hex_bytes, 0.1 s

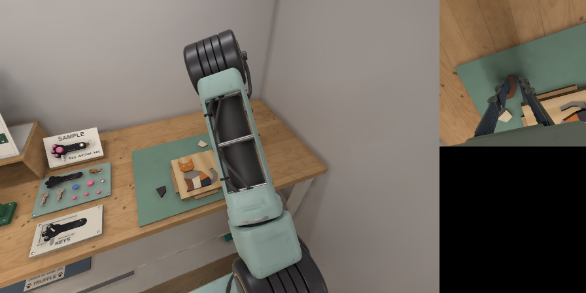R 32 620 640, 0 100 0, 31 0 -95, 29. Base. Camera 654, 0 71 71, 100 0 0

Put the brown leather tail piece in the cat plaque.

801801808800800800EB4800800800
